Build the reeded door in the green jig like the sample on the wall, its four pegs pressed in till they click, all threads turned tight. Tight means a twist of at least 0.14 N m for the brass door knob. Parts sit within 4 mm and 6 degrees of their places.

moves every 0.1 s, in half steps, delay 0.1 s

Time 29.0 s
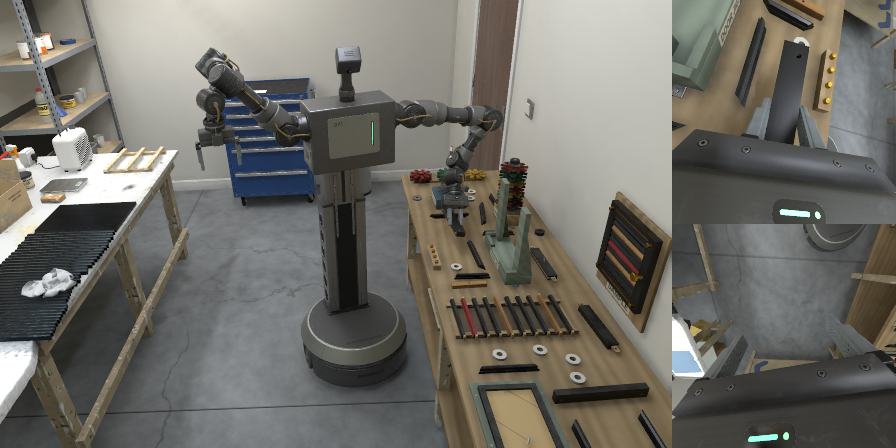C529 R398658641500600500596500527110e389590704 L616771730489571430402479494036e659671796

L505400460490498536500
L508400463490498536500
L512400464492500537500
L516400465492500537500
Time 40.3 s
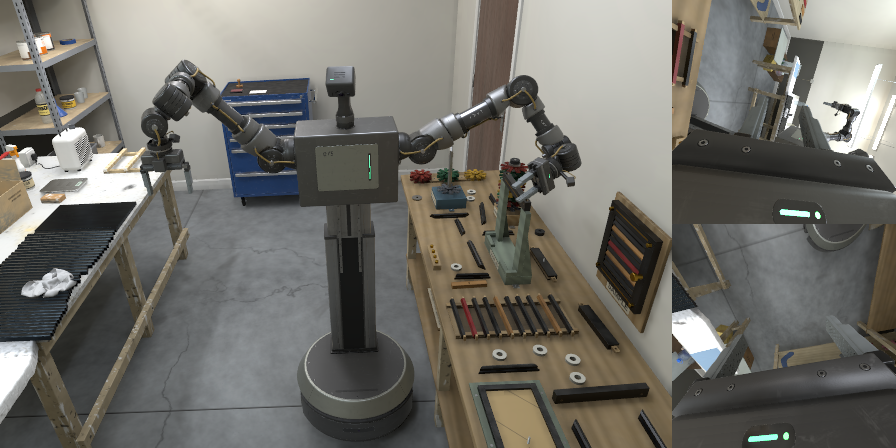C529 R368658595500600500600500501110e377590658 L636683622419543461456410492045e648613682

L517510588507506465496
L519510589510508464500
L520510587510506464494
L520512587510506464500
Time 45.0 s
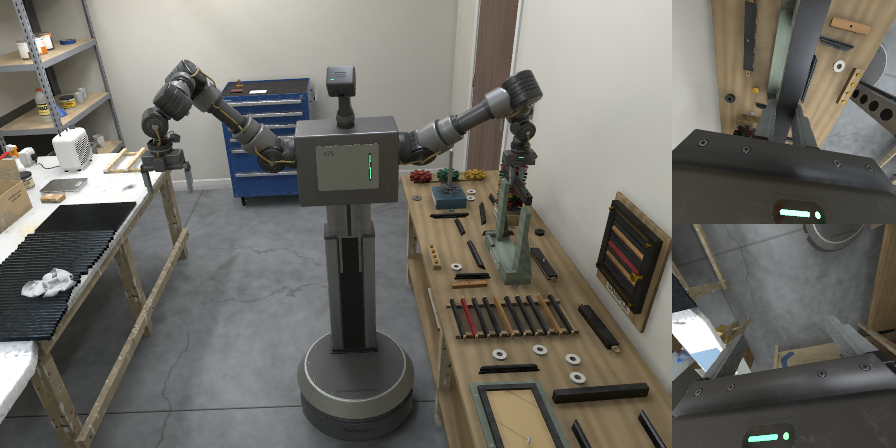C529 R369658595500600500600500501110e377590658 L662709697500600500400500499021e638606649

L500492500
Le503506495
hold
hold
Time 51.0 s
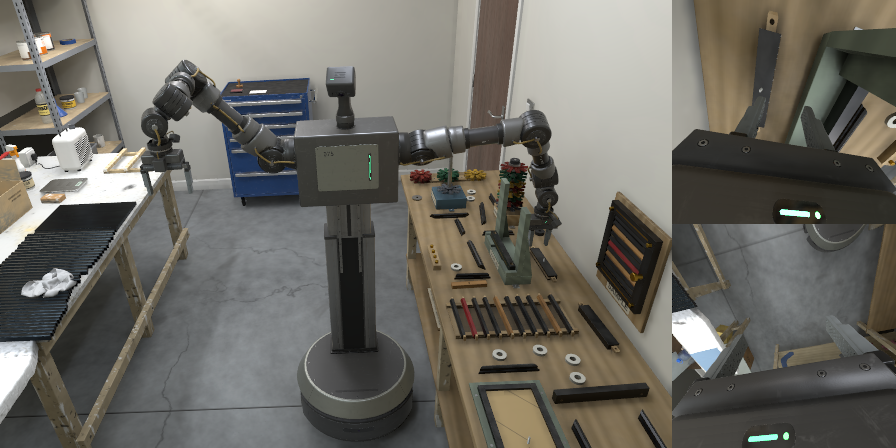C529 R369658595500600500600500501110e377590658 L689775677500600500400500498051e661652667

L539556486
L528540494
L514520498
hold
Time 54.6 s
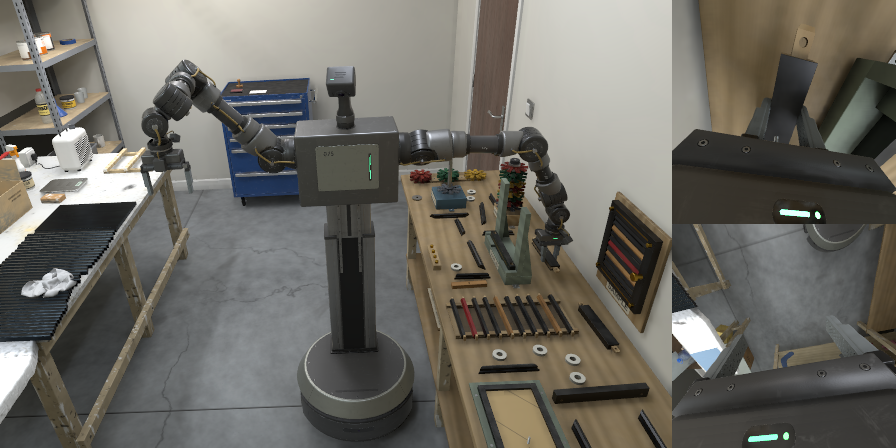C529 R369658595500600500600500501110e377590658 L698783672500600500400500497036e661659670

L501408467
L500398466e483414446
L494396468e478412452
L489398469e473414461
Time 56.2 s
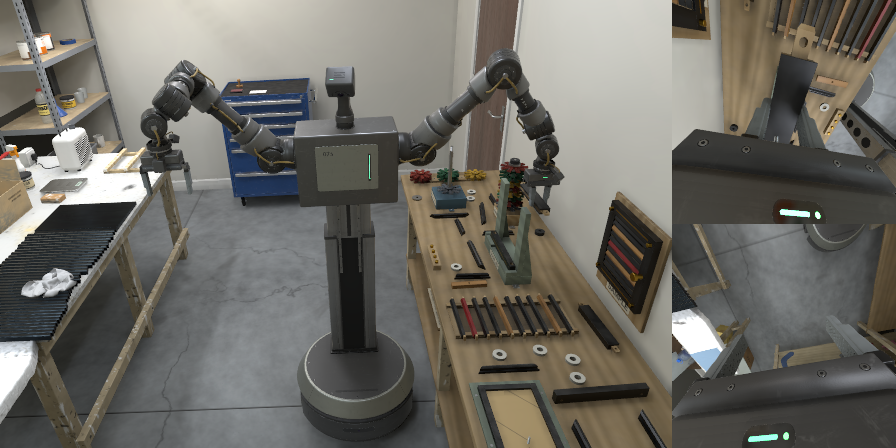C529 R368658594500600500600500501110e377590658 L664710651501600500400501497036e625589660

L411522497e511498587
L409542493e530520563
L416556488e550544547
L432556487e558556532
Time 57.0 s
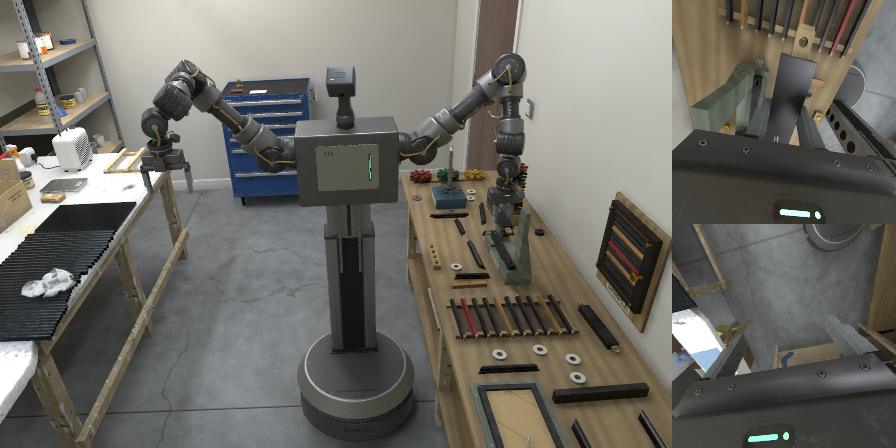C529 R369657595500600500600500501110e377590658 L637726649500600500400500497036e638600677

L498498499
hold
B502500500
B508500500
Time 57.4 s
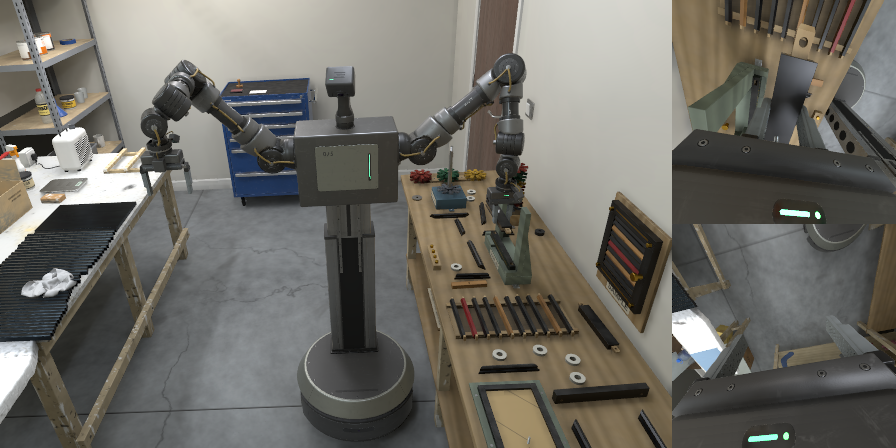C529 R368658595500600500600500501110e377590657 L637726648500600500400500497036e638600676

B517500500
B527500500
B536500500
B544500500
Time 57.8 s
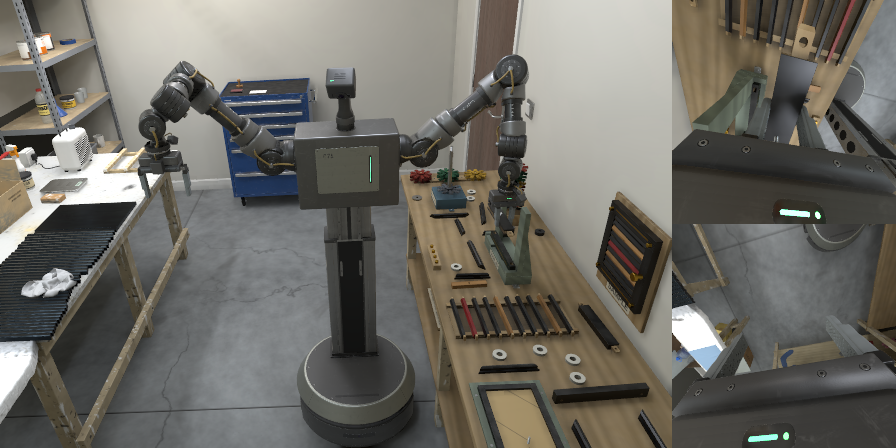C529 R369657587500600499600500501110e377590651 L637725641500600500400500497036e638600670

B551500500
B558500500
B561500500
B565500500
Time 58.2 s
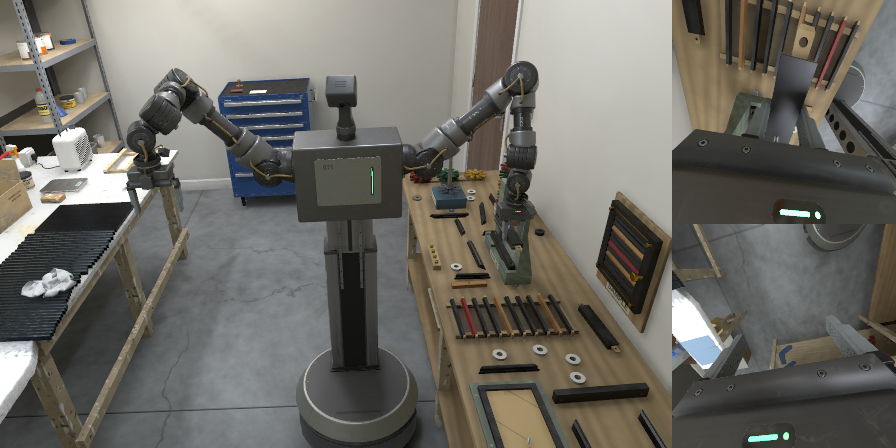C529 R369657559500600500600500501110e377590622 L638726613500600500400500497036e639600640

B567500500
B568500500
B567500500
B565500500
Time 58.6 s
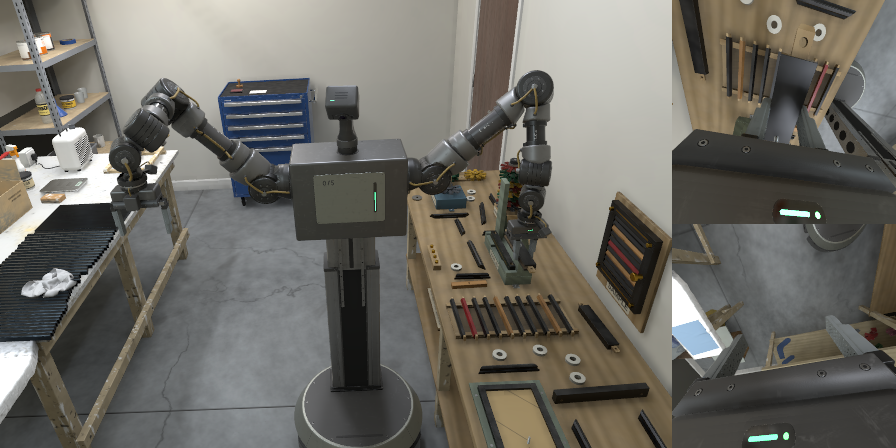C529 R369658532500600500600500501110e378590599 L638726586500600500400500497036e639600618

B561500500
B557500500
B549500499
B543500499
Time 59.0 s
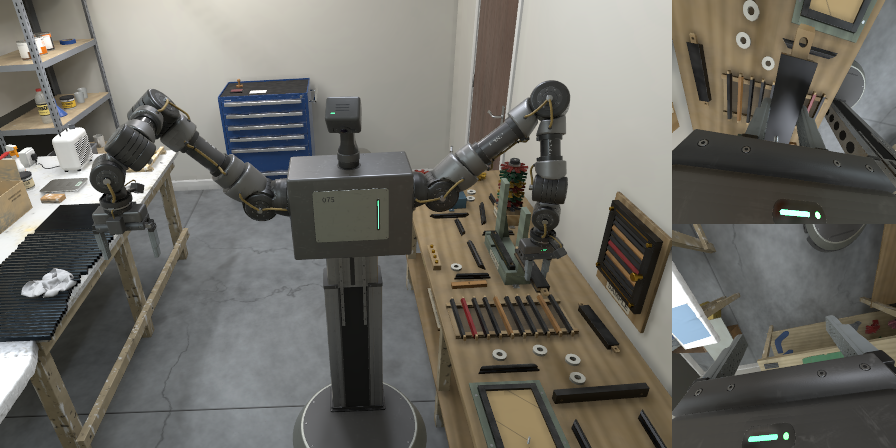C529 R370658506500600500600500501110e378590572 L639726560500600500400500497036e640600591

B535500500
B526500500
B516500500
B507500500
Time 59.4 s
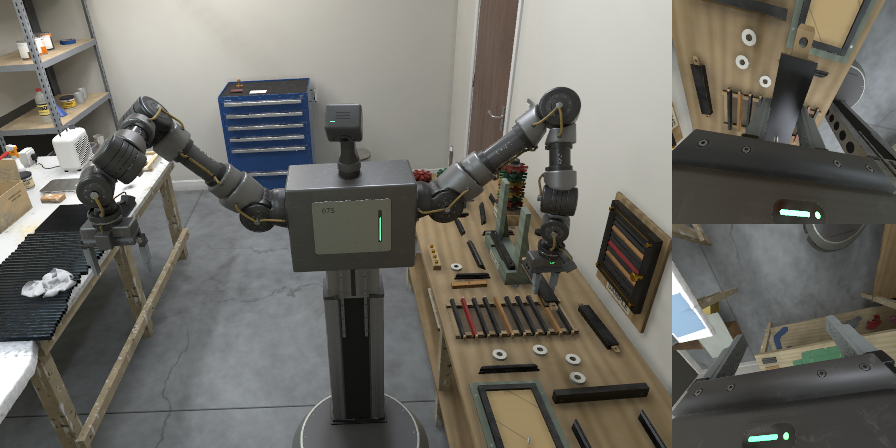C529 R370658491500600500600500501110e378590555 L639726545500600501400500497036e640600573

B501500504
B500500510
B500500519
B500500527
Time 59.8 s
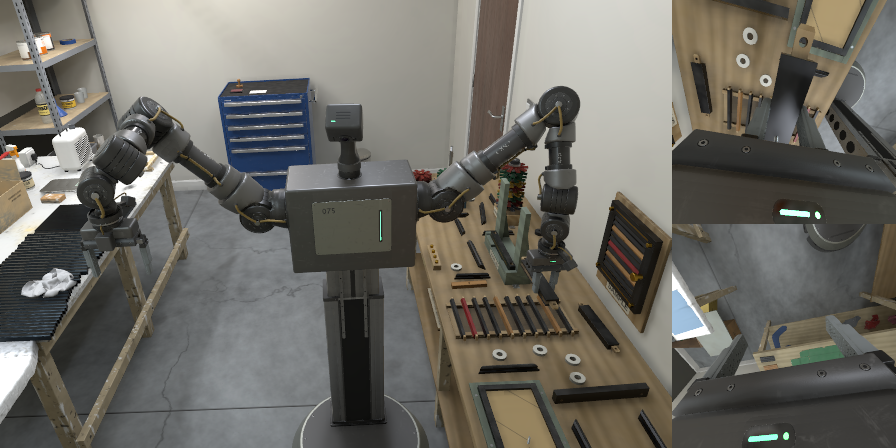C529 R373657489500600500600500504110e379590551 L640725550500600500400500495036e640600577

R504502493 B500500535
L502500501 B500500542
B500500548
B500500555
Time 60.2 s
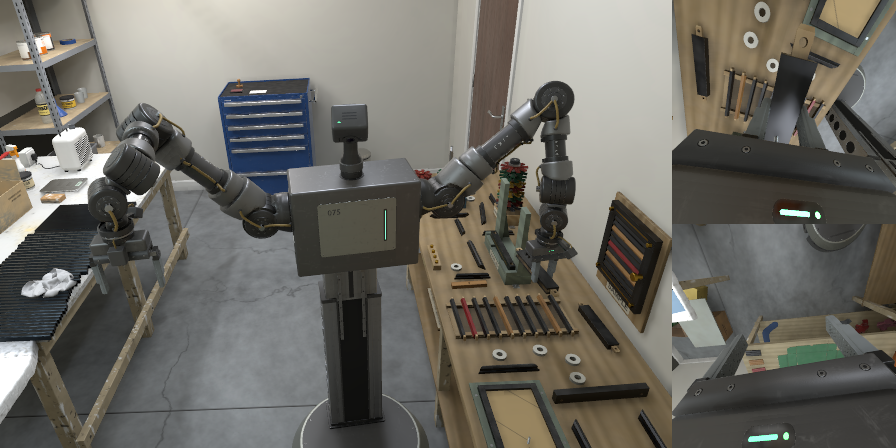C529 R387658472500600500599500516110e385590536 L644726566500600500402500482036e641600594

R499498502 B500500561
R501500498 B500500565
L500500500 B500500570
B500500574
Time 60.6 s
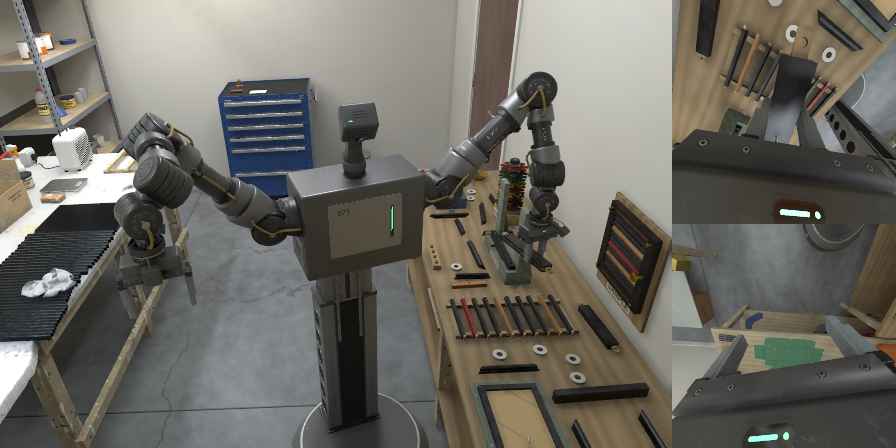C529 R412658451500600500593500536110e398590514 L645726595500600500407500463036e637600621

B500500578
R501498503 B500500579
B500500581
B500500582
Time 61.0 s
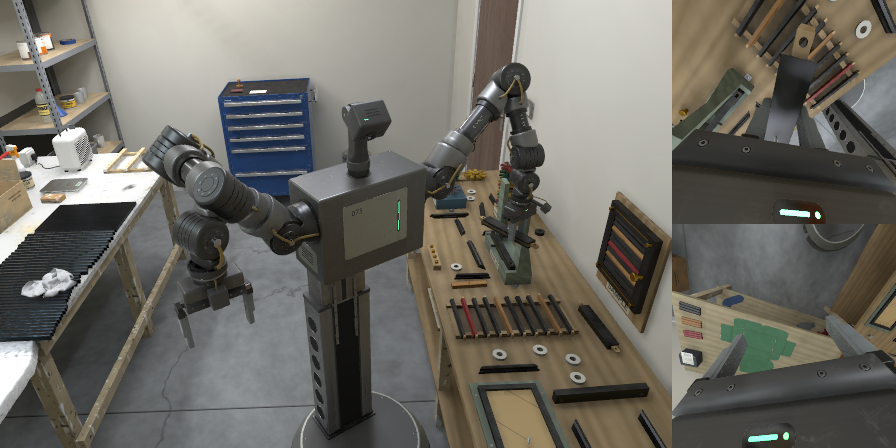C529 R443658436500600500584500554110e413590496 L641726625500600500417500444036e628600645

B500500583
L499498502 B500500582
B500500579
B500500576
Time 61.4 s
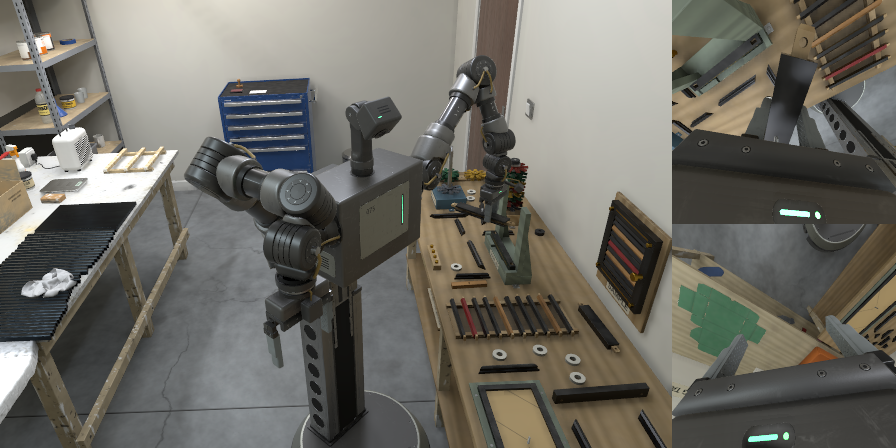C529 R488658425500600500565500576110e446590473 L625726662500600500436500423036e605600681

B500500574
B500500570
L501500498 B500500565
B500500560
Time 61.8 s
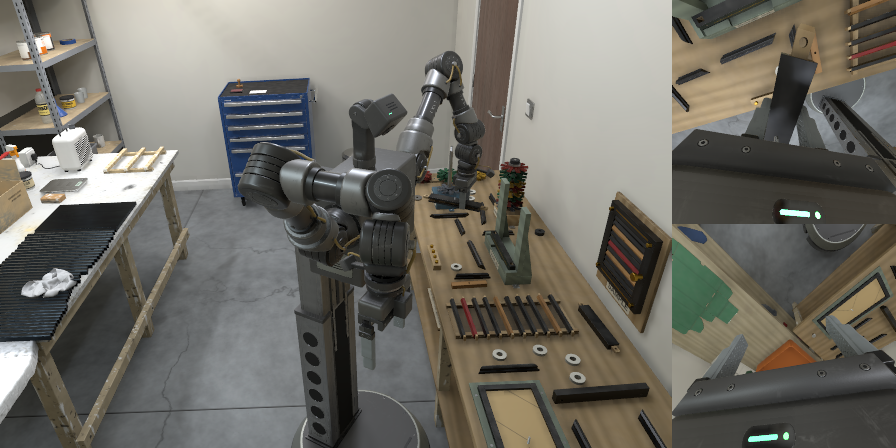C529 R524658425500600500547500588110e473590463 L606726687500600500454500411036e582600701

R498500499 B500500553
B500500548
B500500541
B500500533
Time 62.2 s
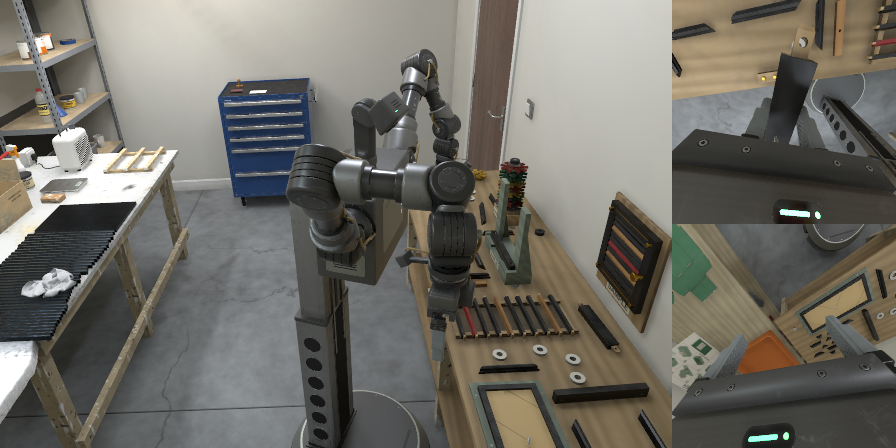C529 R548658430500600500534500594110e492590460 L590726701500600500468500405036e565600712

L501498498 B500500526
R497500496 B500500519
B500500510
R496500498 L501498498
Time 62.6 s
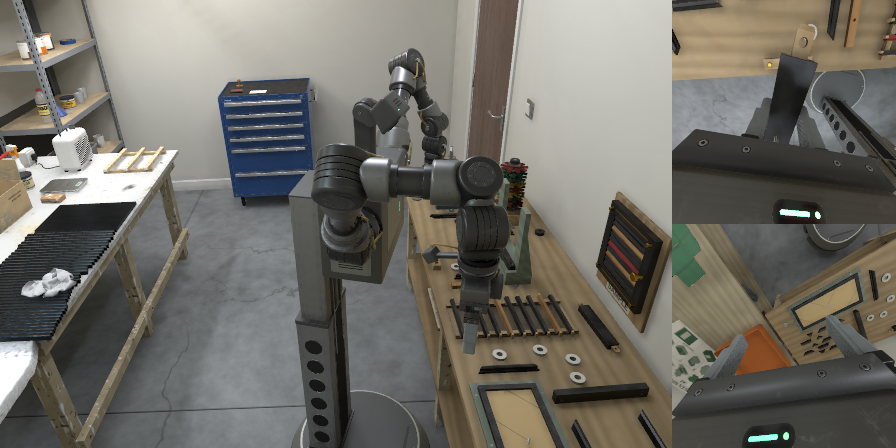C529 R557658433500600500528500596110e499590460 L584726706500600500473500404036e557600715

hold
hold
hold
hold
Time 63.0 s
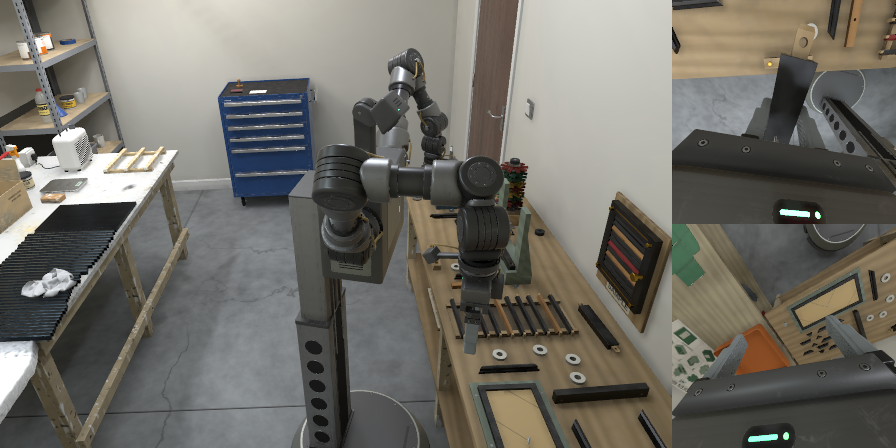C529 R557658433500600500528500596110e499590460 L584726706500600500473500404036e557600715

hold
L501502498
L506506489496498503500
L513516475493496505500
L521526459488494505500
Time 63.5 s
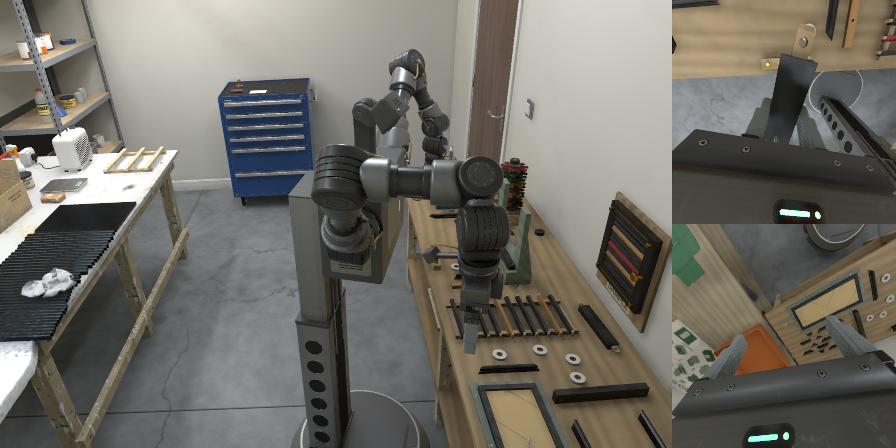C529 R556658433500600500528500596110e499590460 L585727703498600497475497403036e561602716

L531536441482490509500e553542514
L536542426477484510500
L540546406470476514500
L543544392464470513500
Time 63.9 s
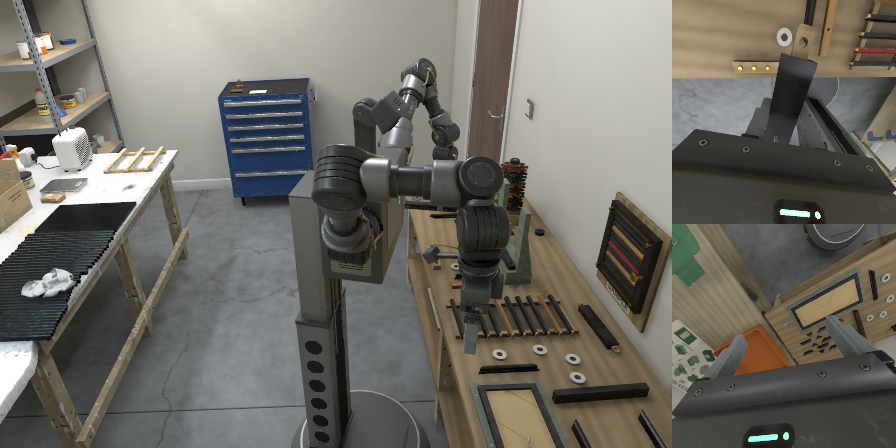C529 R557658433500600500528500596110e499590460 L593737687491597479488479403036e573615721

L541538386459466510500
L542530384455462508500
L543518387453458507500e486620549
L547508385449454503500e475622543
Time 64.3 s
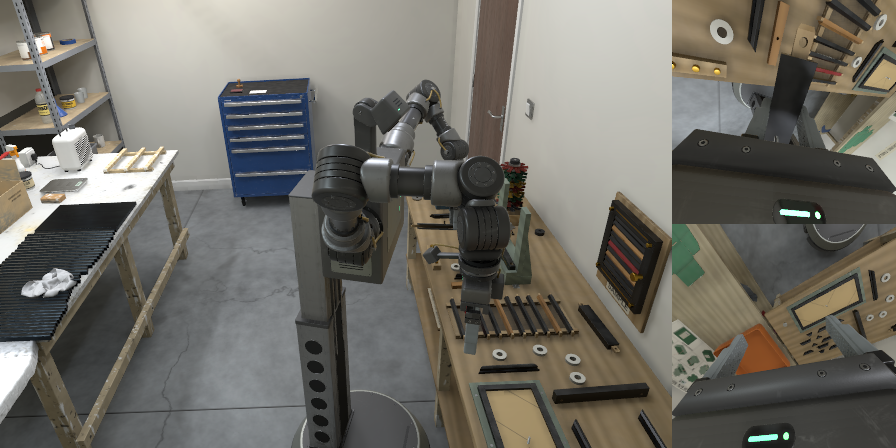C529 R557658433500600500528500596110e499590460 L601743665493587452513453413036e576632728

L552498383445448496500e475618530
L552490396450448492500e482600518
L549482415456454489500
L544480437464460488500
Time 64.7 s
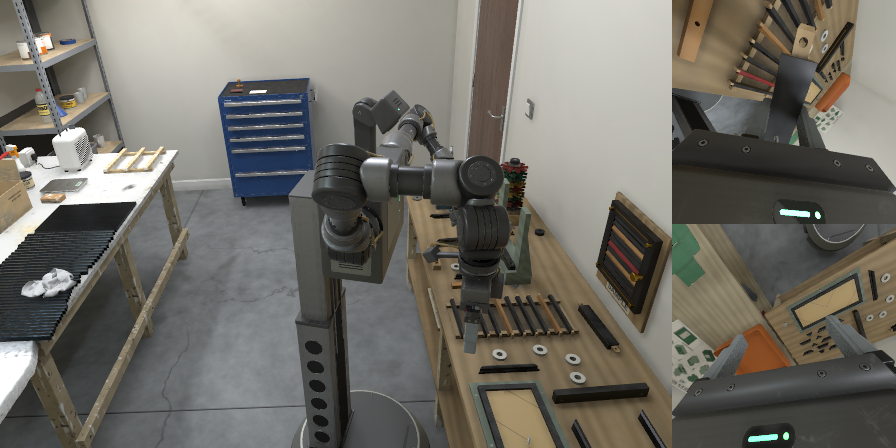C529 R557658433500600500528500596110e499589459 L613742640523560423540422451036e570662735

L539480455472466490500
L528484472480474492500
L519490485488482494500
L510494494
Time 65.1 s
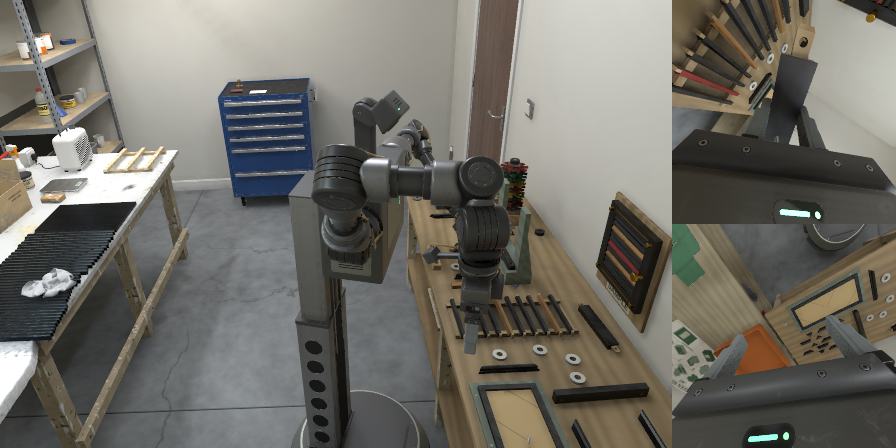C529 R557658433500600500528500596110e499590459 L619739633541546421542414472036e568672735

L502498496498498499500
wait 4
L500498500
hold
hold
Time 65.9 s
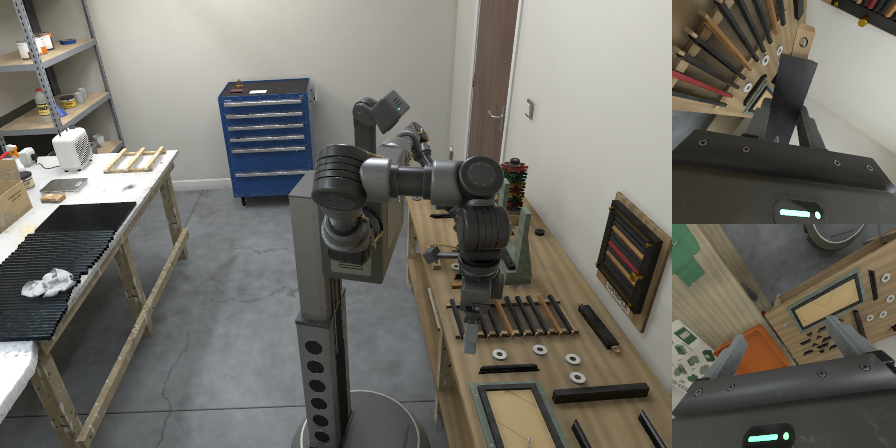C529 R557658433500600500528500596110e499590459 L620739632543544421542413474036e567675735

hold
L500498500498498499500
L505496496496494503500e493514501
L512492490493486510500
L523488487486478518500
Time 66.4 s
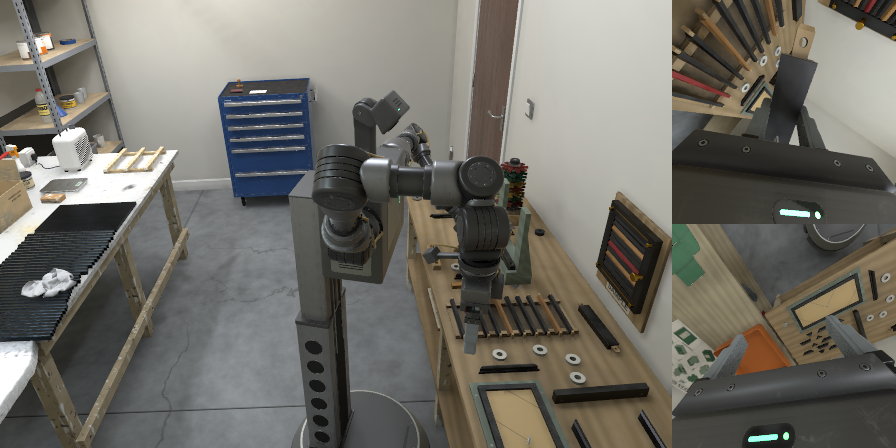C529 R557658433500600500528500596110e499590460 L622738631546543422546414479036e566678735

L532484487479470523500
L539482494470458527500e483552493
L548478507456444533500e471564491
L554476530438432537500e452576488
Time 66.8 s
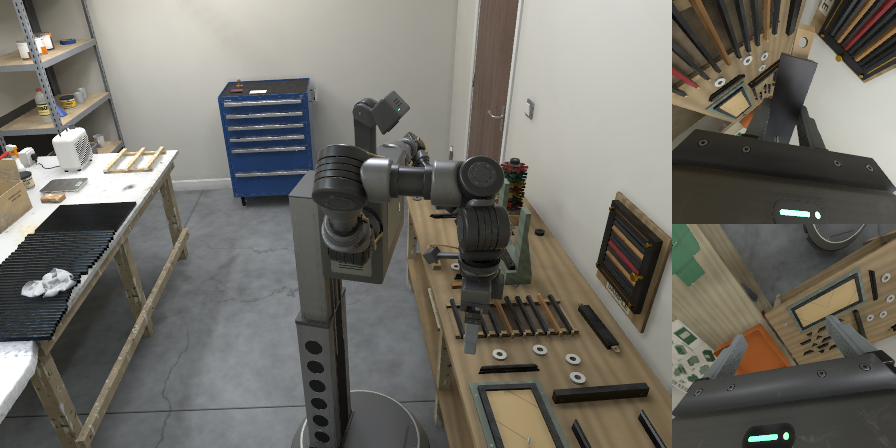C529 R557658433500600500528500596110e499590460 L630734630561537430564425516036e563689734

L551482554430428531500e430588484
L538492565433432519500e415598473
L525500569443440511500e408598465
L516504574451448504500e405592457
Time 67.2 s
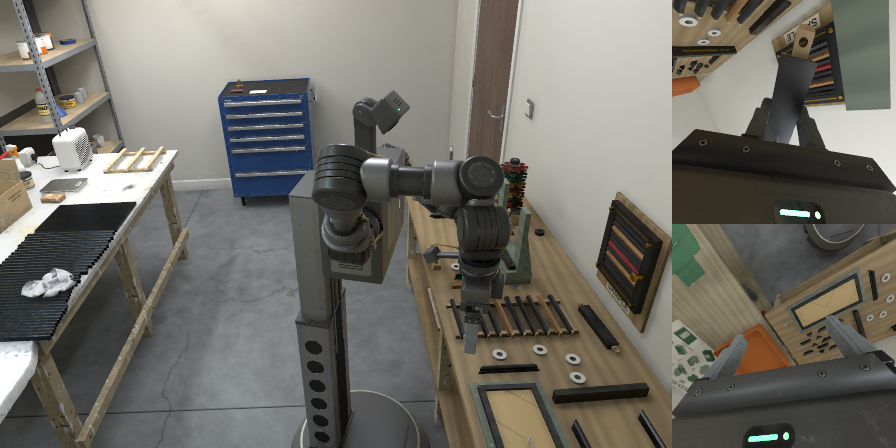C529 R557658433500600500528500596110e499590460 L639732643586521453551460576036e546708729

L509508574456452497500e407584449
L500514574463456494500e412574443
L493518573466460491500e420564442
L487518568471464491500e429552445
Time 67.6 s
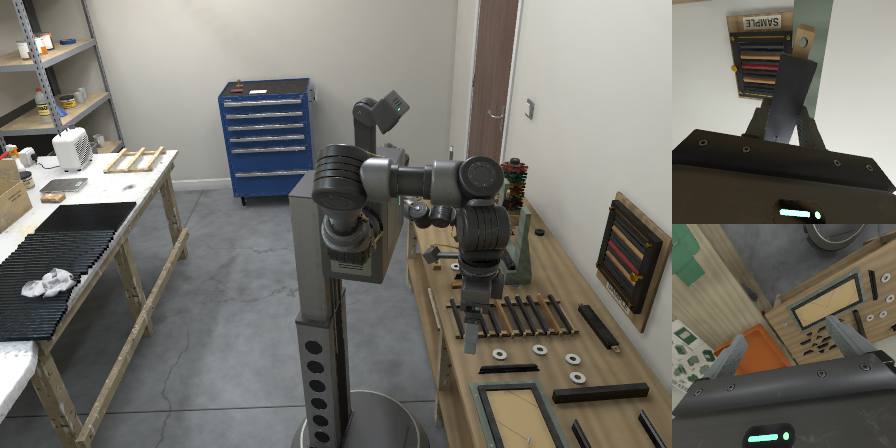C529 R557658433500600500528500596110e499590460 L640735659598507480521486597036e528724717

L484518561477470492500e441542449
L484516552483474493500
L486514540489480494500
L492508525493488496500
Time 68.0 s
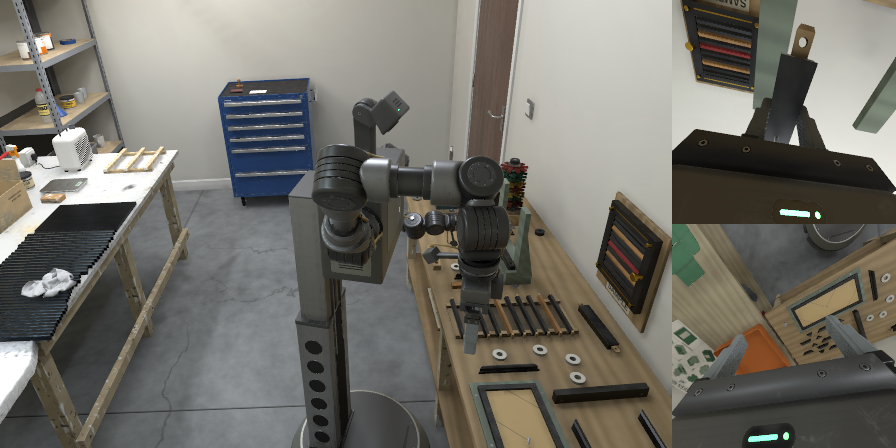C529 R557658433500600500528500596110e499590460 L636738670600501497503498600036e519730710

L496504512
hold
hold
L515508485
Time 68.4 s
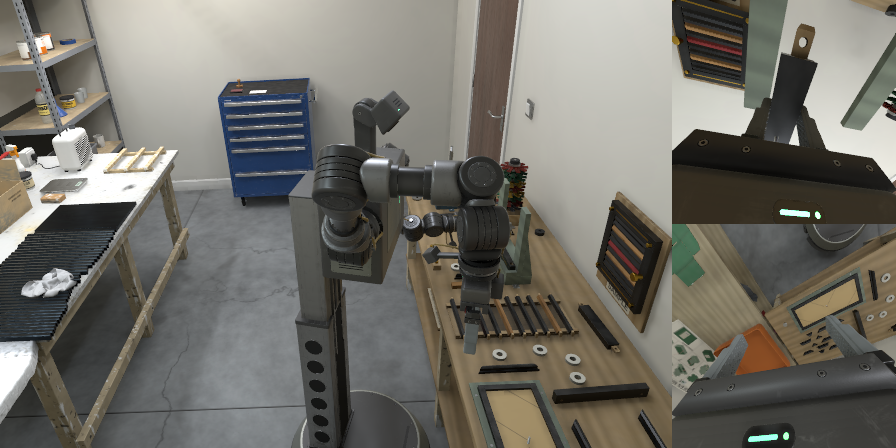C529 R557658433500600500528500596110e499590460 L636739672600500501499500600036e516731707

L531518471
L545532461
L554544454
L554544461
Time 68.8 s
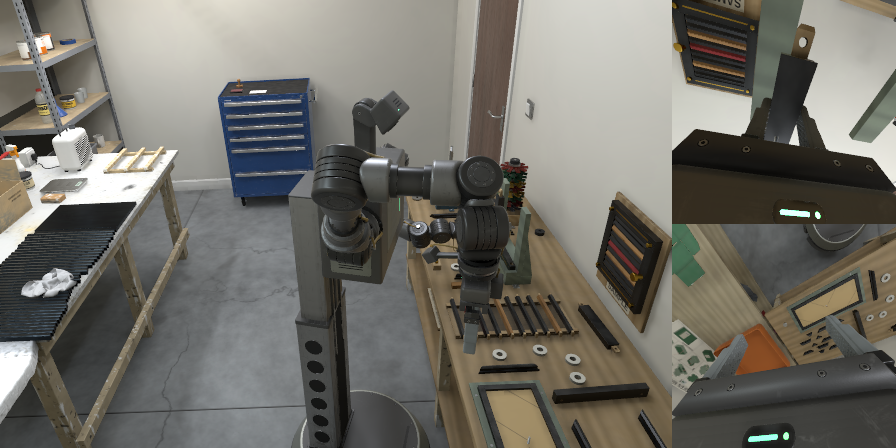C529 R557658433500600500528500596110e499590460 L645746664600500501499500600036e524740698

L550538474
L542530488
L533522497
L518510500
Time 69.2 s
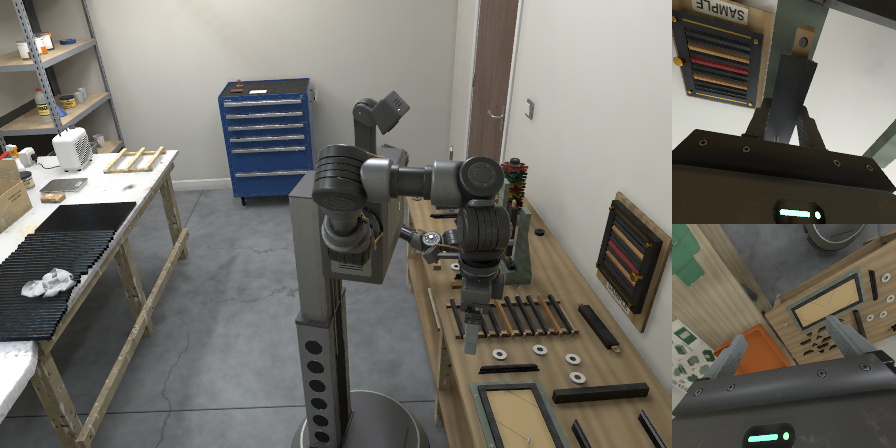C529 R557658433500600500528500596110e499590460 L654752661600500501499500600036e531744693

hold
hold
hold
L499500502
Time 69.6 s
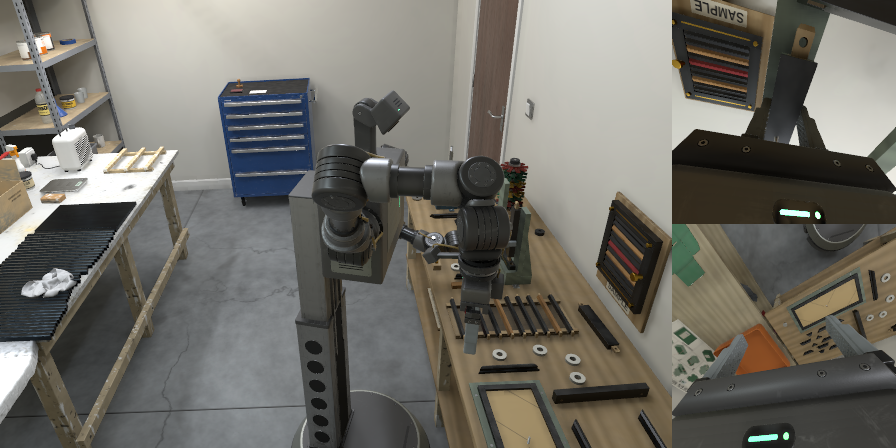C529 R557658433500600500528500596110e499590460 L655753661600500501499500600036e533745692

hold
hold
hold
L508508502
L518518505
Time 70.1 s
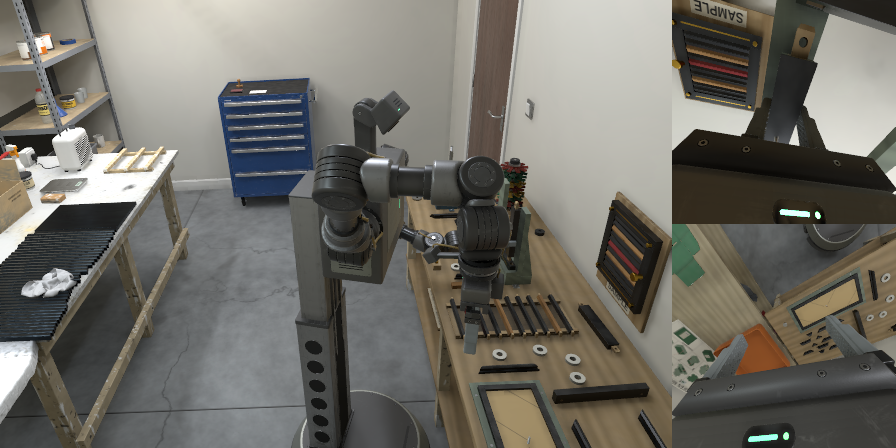C529 R557658433500600500528500596110e499590460 L655754661600500501499500600036e533745692

L518522505
L510520503
L504518500
L500514500
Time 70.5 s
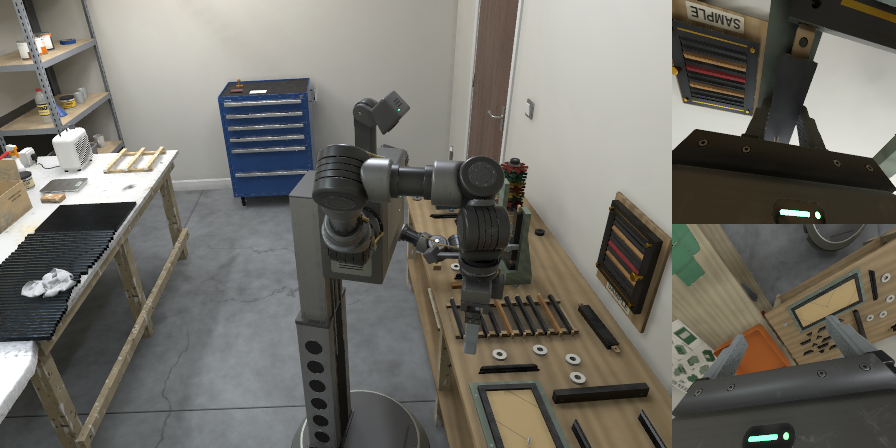C529 R557658433500600500528500596110e499590460 L659759662600500501499500600036e535746690

L498516499
L500520500
L500522500
L500522500
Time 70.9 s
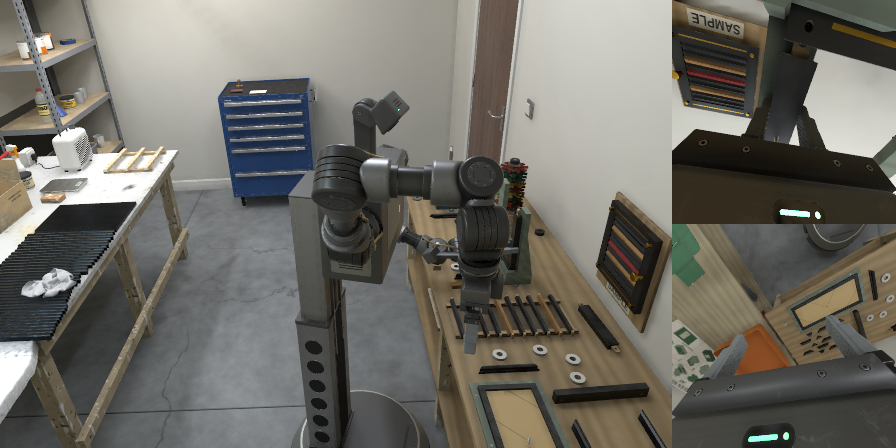C529 R557658433500600500528500596110e499590460 L658763662600500501499500600036e535747689

L498512499
L498504499
hold
L500502500
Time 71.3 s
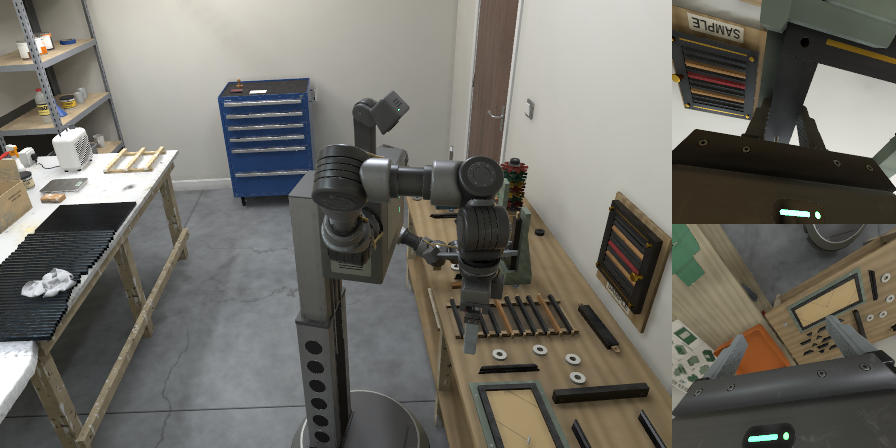C529 R557658433500600500528500596110e499590460 L658764662600500501499500600036e535747688

hold
hold
L500502500500500500513
hold
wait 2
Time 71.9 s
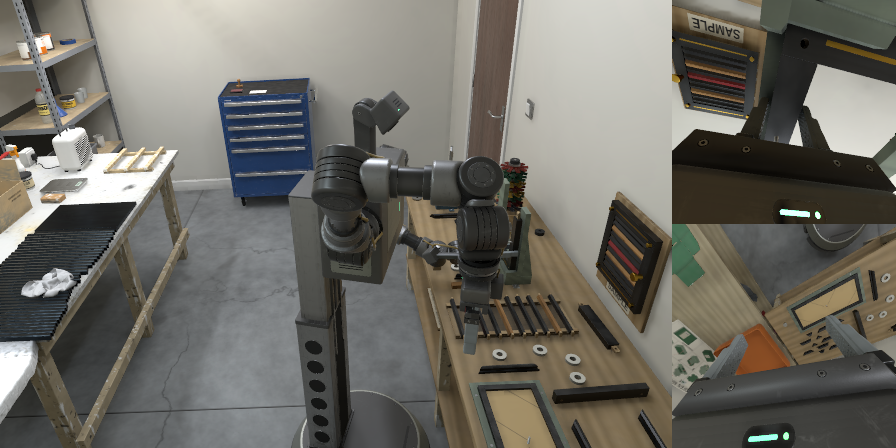C529 R557658433500600500528500596110e499590460 L658765662600500501499500600049e535747688

L488498501
L467494499
L449490498
L441488501
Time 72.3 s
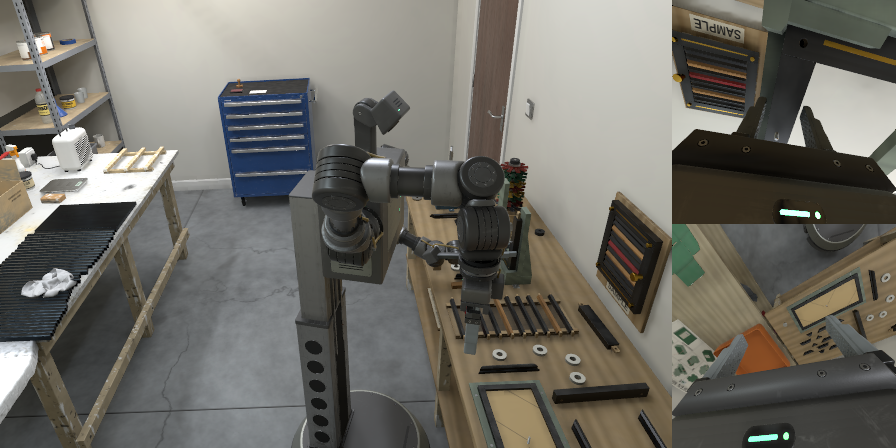C529 R557658433500600500528500596110e499590460 L654764661600500501499500600049e530746689

L436480501
L433468499e446476521
L428460499e442472524
L424454499
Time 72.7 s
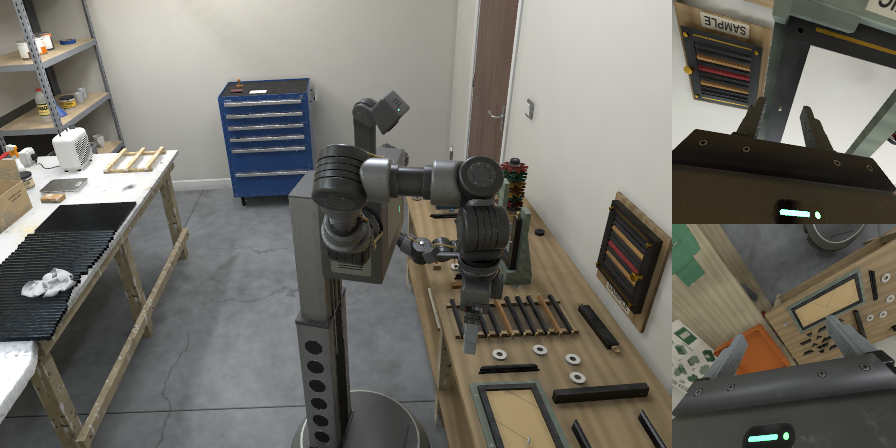C529 R557658433500600500528500596110e499590460 L639758661600500501499500600049e518741694

L432456501
L450466501
L469480499
hold
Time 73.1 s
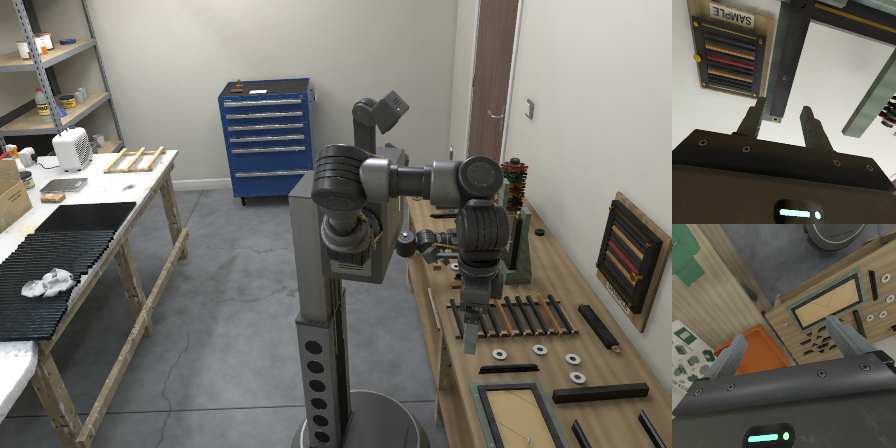C529 R556658433500600500528500596110e499590460 L626750661600500501499500600049e507736697

hold
hold
hold
hold
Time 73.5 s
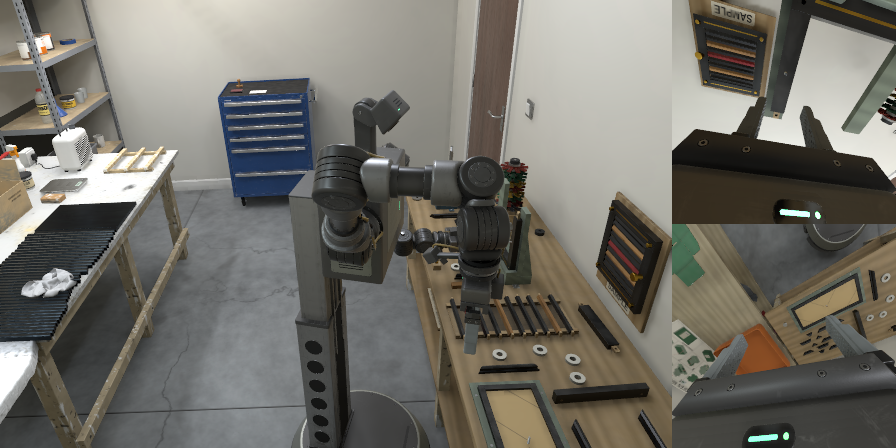C529 R557658433500600500528500596110e499590460 L625750661600500501499500600049e507736696

B500500499
B500500493
B500500481
R498500499 B500500468
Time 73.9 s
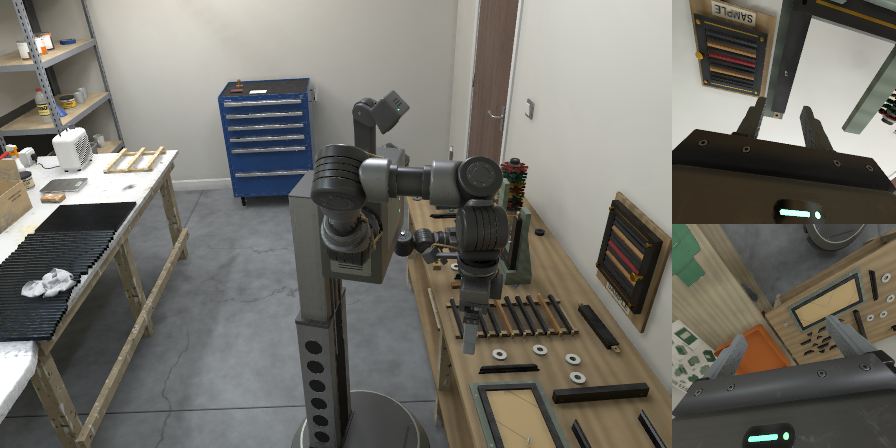C529 R555658432500600500529500596110e496590460 L626750660600500499501500600049e510736696

L499498497 B500500458
R495500497 B500500448
L499500497 B500500440
B500500434
